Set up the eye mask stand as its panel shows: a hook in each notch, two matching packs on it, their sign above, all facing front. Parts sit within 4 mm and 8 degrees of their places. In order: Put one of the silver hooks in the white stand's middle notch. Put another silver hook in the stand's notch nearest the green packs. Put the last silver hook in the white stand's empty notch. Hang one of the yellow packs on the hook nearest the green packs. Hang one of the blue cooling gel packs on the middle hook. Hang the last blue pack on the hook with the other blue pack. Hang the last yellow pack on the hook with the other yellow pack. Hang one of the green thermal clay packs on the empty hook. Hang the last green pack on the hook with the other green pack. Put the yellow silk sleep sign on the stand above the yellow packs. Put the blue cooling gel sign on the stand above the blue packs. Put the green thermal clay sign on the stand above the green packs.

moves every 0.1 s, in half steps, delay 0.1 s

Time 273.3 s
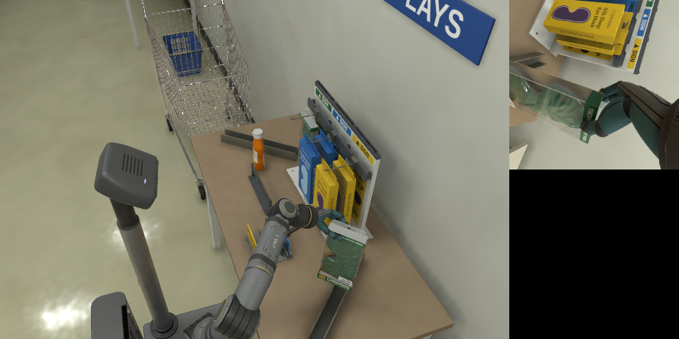C543 R552750447569560461549500587026t512520604i520558605m505558605e480725368

R499498478500550500500
R499500478500550500500
R499500478500550500500e458480576
R499498478500552500500e467488575
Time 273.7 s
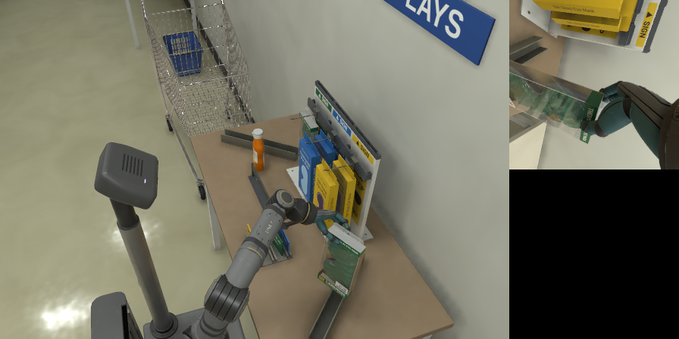C543 R551750443556560443571501570026t512520604i520558605m505558605e474721378

R500494476501550498500e499498558
R500494476501550498500
R502496475500548500500
R502500479500540500500
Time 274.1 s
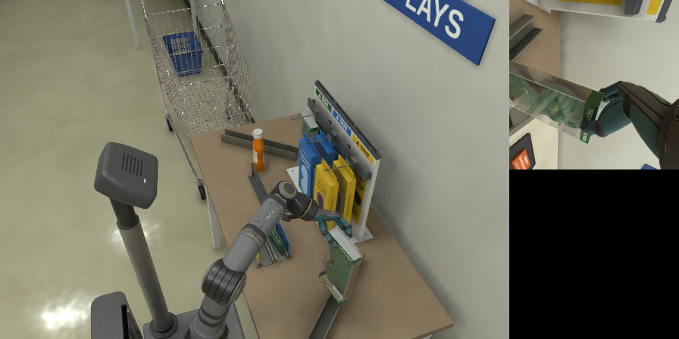C543 R550750439538561430588500547026t512520604i520558605m505558605e472720388

R501502487498530499500
R500500491498518499500
hold
hold
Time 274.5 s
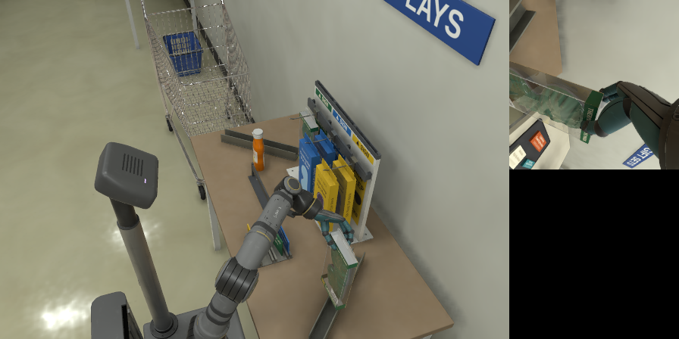C543 R549750437526560424595500532026t512520604i520558605m505558605e479723391

hold
hold
hold
hold
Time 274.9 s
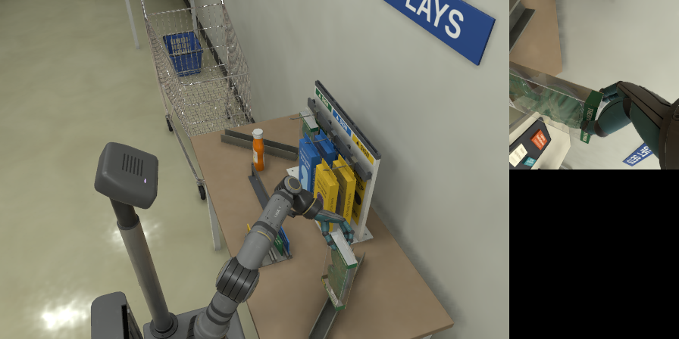C543 R549750436525560424595500531026t512520604i520558605m505558605e479723391

B500504500
B500510500
B500518500
B499526500
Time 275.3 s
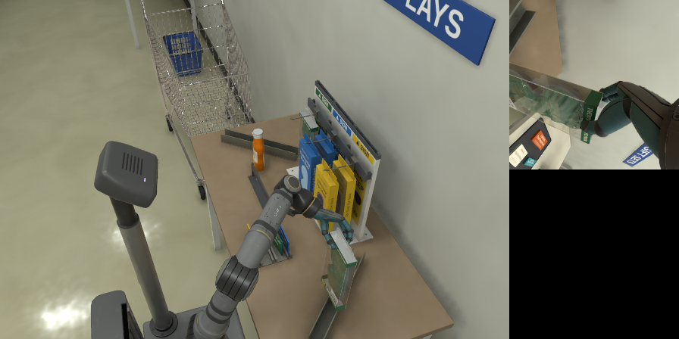C543 R549750438525560424595500531026t512520604i520558605m505558605e479723393

B499533500
B499540500
B500546500
B499553499
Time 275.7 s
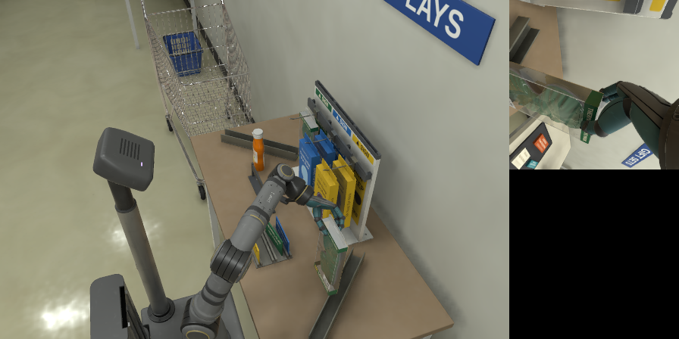C543 R544750452525560424595500531026t512520604i520558605m505558605e475723405

B499558499
B499563500
B499567500
B499570500
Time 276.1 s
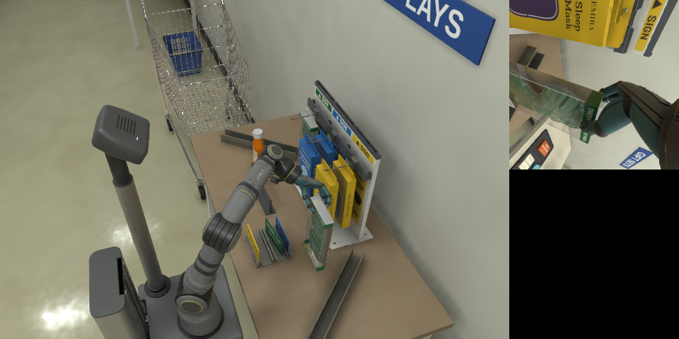C543 R537750475525560424595500531026t512520604i520558605m505558605e468723427

B498573499
B498575500
B498576500
B499576500
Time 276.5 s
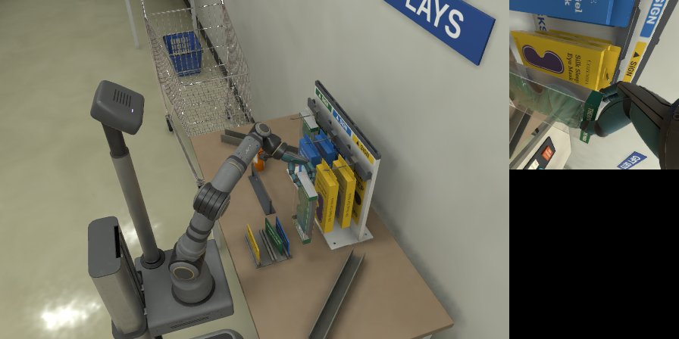C543 R528750504525560424595500531026t512520604i520558605m505558605e459723456

B499576499
B499575499
B499573500
B499570500
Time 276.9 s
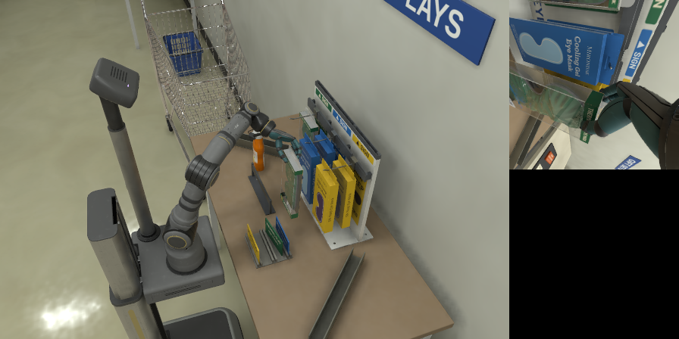C543 R519750534525560424595500531026t512520604i520558605m505558605e450723485

B499567500
B499563499
B499558499
B499552500
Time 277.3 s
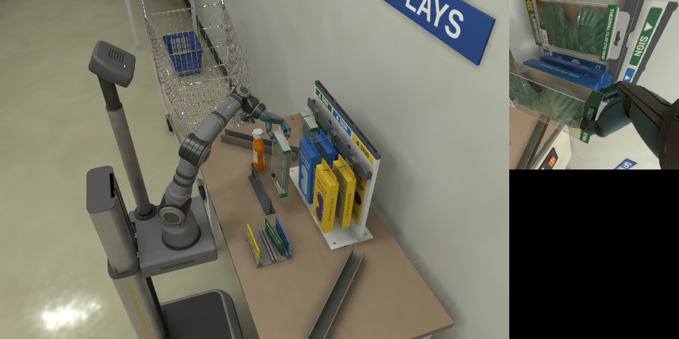C543 R511750560525560424595500531026t512520604i520558605m505558605e442723512

B499546500
B499539500
Rt502510498m500495499 B499532500
B499525500
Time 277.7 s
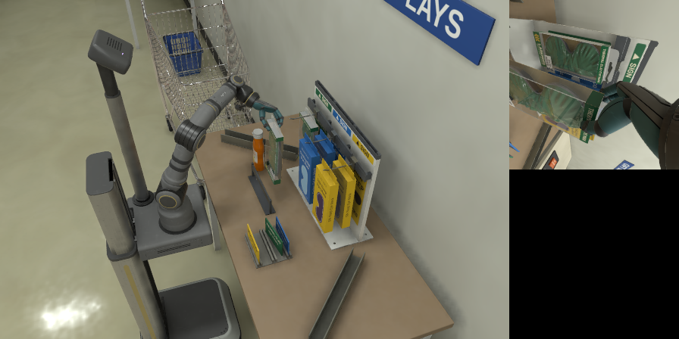C543 R506750577525560424595500531026t512520604i520558605m505558605e436723531

B500518500
B500510500
hold
hold
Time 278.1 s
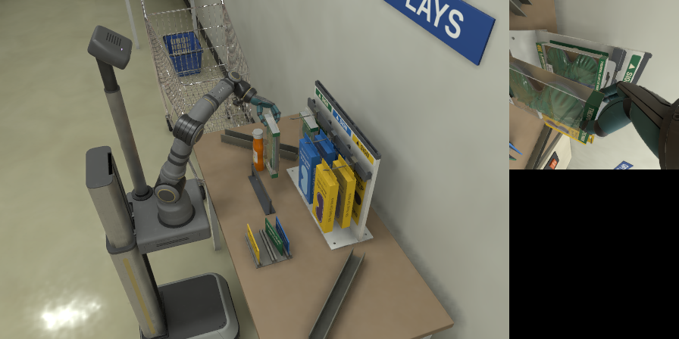C543 R504750583525560424595500531026t513520604i520558605m505558606e434723538

hold
hold
hold
hold
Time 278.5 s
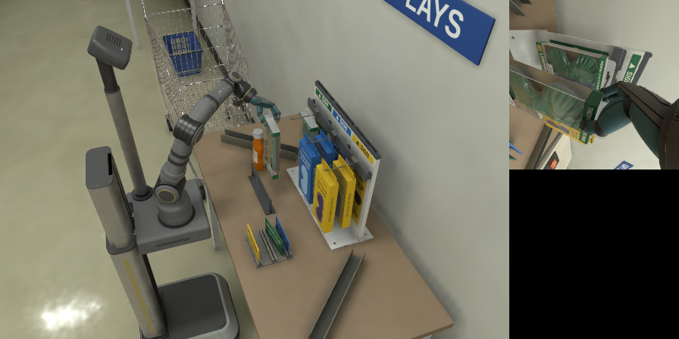C543 R504750583525560424595500531026t513520604i520558606m505558606e434723538

Rt499510497i499494498
hold
hold
hold
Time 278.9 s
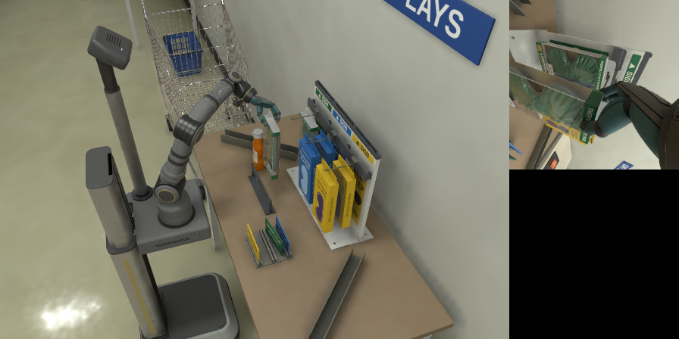C543 R504750583525560424595500531026t512520604i520558605m505558606e434723538

R506502502
R514508508
R528516516
R540520524
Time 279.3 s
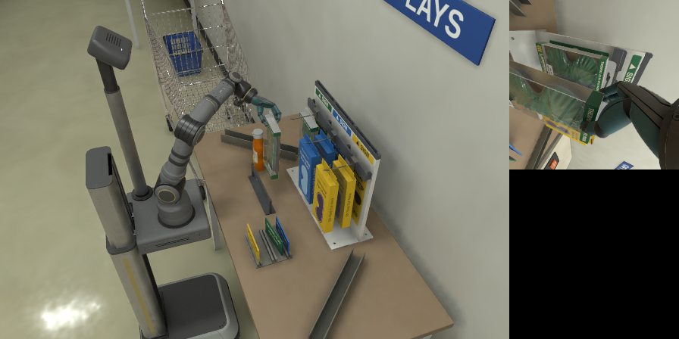C543 R505751584525560424595500531026t512520604i520558605m505558606e435723539

R550520526
R554516526
R549510519
R536506511
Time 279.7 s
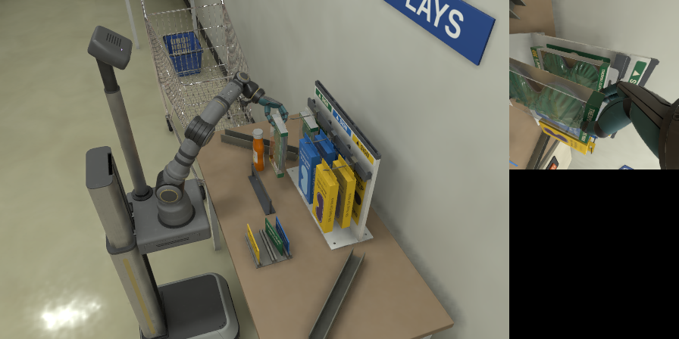C543 R513754588524560424595500531026t512520604i520558605m505558606e442728542

R522502505
hold
hold
hold
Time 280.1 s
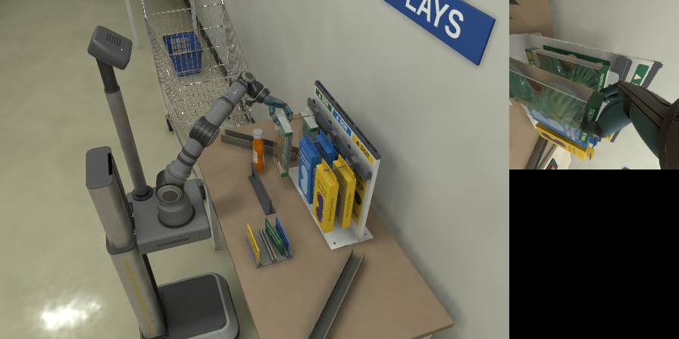C543 R516754589524560424595500531026t512520604i520558605m505558606e445730545

hold
hold
hold
hold
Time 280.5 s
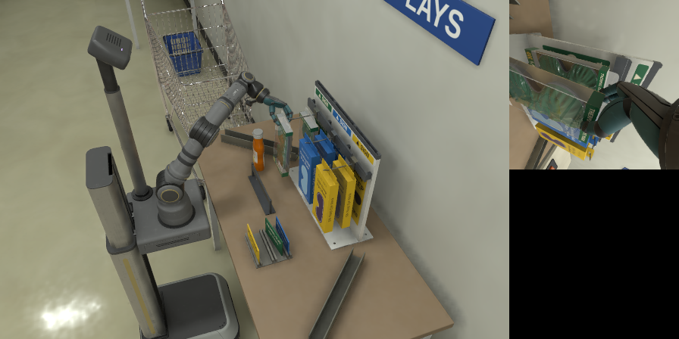C543 R516754589525560424595500531026t512520604i520558605m505558606e445730545

hold
hold
R502498496
hold
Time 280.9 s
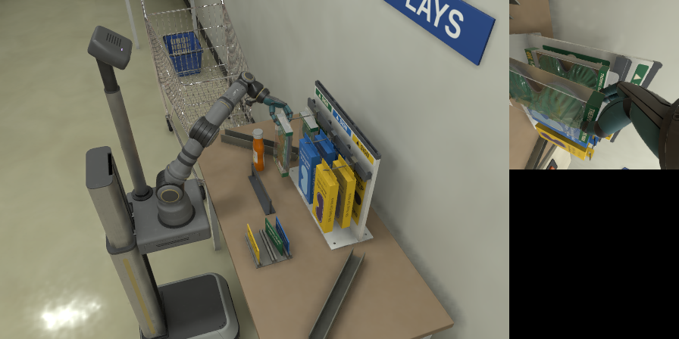C543 R516754589525560424595500531026t512520604i520558605m505558606e445730545

hold
hold
hold
R506498502500498500500
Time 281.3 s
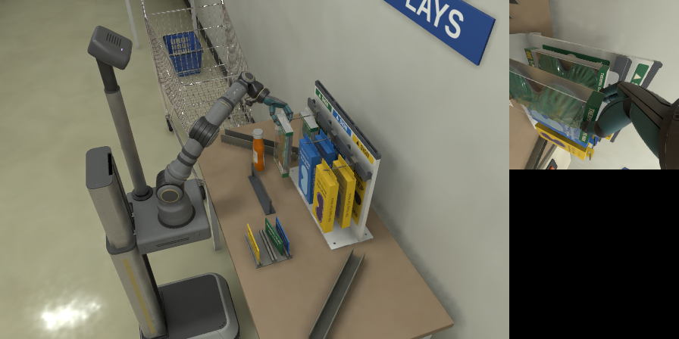C543 R516754589525560424595500531026t512520604i520558605m505558606e445730545

R510498507500496500500
R516498509
R520500509
R522502505499498497500
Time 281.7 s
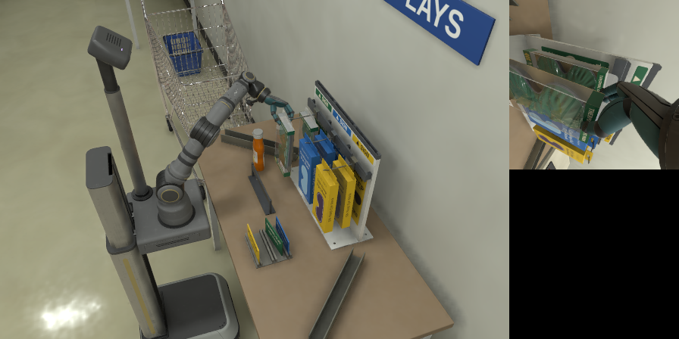C543 R518754590526560424595500532026t512520604i520558605m505558606e446731545

R522504505497498497500
R522506505496498494500
R522508505494500493500t501510498i499495499m500495497
R522510505494500493500
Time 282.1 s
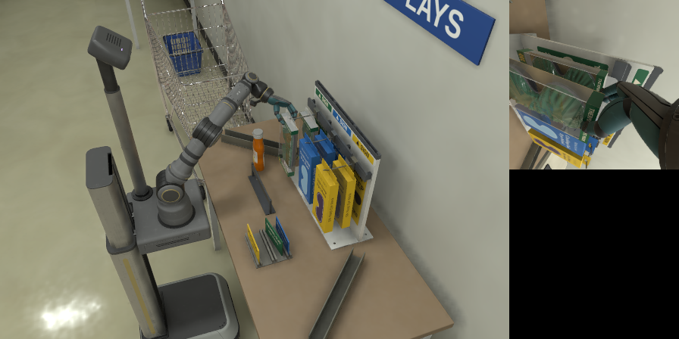C543 R522755591528558424594499533026t512520604i520558605m505558606e448732547

R520508504494500493500
R517506501496500494500
R513506501498500495500
R509504500
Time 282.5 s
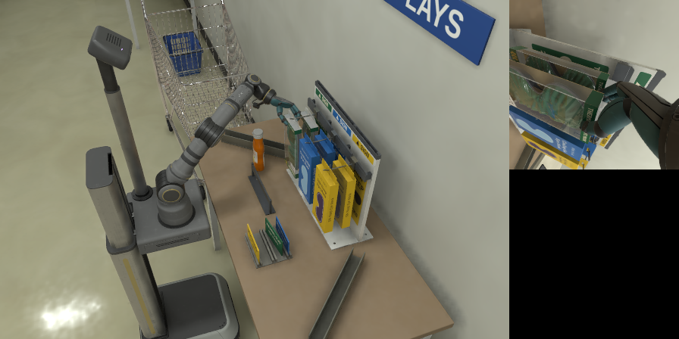C543 R525756592530555422594496533026t512519604i519558605m506558604e449734549

hold
R503498499
hold
hold
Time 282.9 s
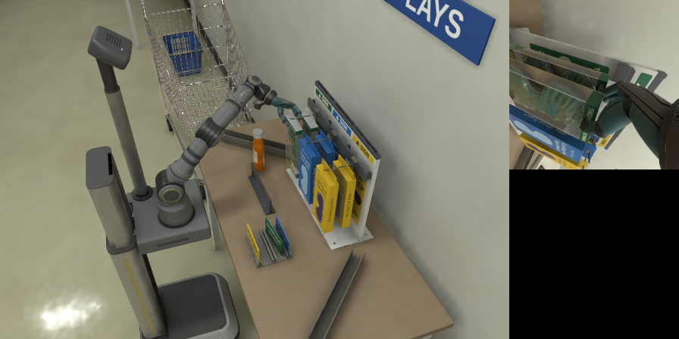C543 R526757592530555422594495533026t512519604i519558605m506558604e450735550

hold
R499500497t500505499i500497499m500498499
R499502497t499500500i500500501m500499500
Rt500499500i500501500m500501500
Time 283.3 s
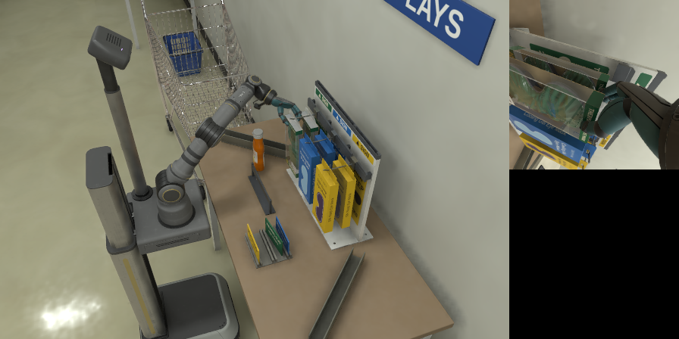C543 R525757592530555422594495533026t512519604i519558605m506558605e450735550

R499500497t500499500i500502500m500502500
Rt500498500i500502500m500502500
Rt500498500i500503500m500503500
R498494506502500501500t500496500i500504500m500504500
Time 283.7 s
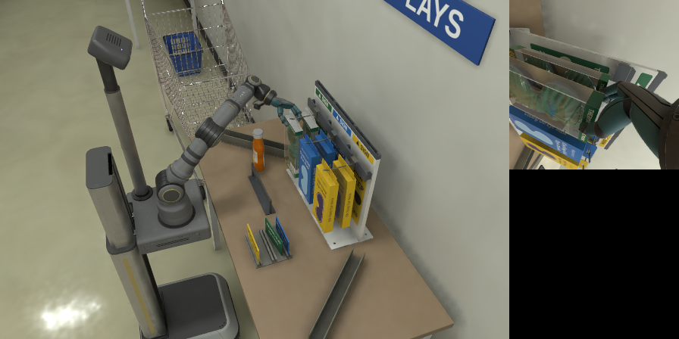C543 R525757592530555422594495533031t512517604i519560605m506561605e450735550

R494488513503500503500t500497500
R492480523504498506500i500503500
R489472530506496507500m500502500
R483464539510490502500e497506516
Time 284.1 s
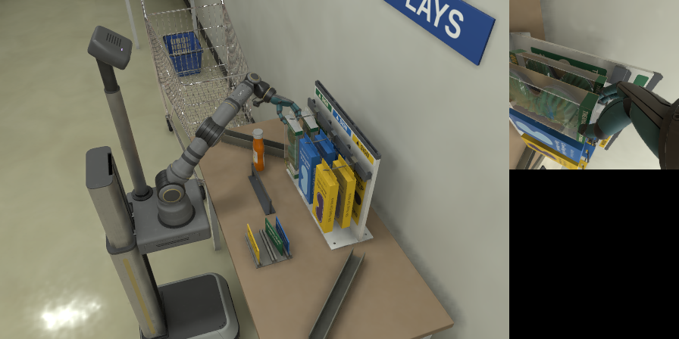C543 R524755595529556423594497533038t512514604i519564605m506564605e450735551

R475460543515484496500e490494502
R461456540517480490500e477476482
R444456533520478489500e465460465
R426464514517484492500e454452456
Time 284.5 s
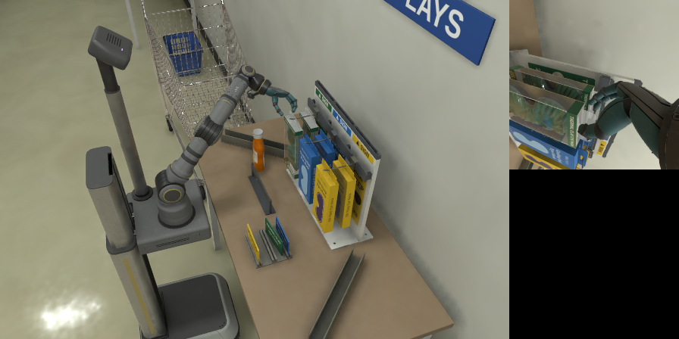C543 R520749602537561430591492541039t512514604i519565605m506565605e448735552

R414474498512490497500e447452455
R425484487e452462464
R443490486504500502500e463474475
R469494491
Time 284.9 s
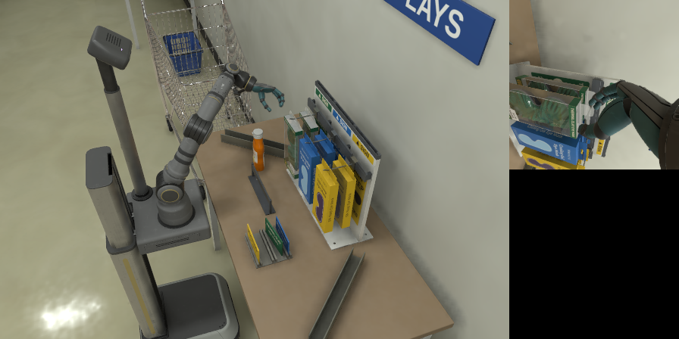C543 R508745602543565437588486546039t512514604i519565605m506565605e441727545

hold
R496498498
hold
hold
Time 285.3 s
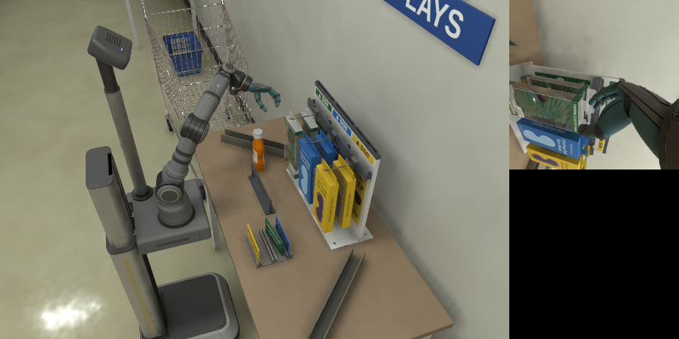C543 R505744602542565437588487545039t512514604i519565605m506565605e438726544

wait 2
B496500500
B485499500
B469498500
B455497500
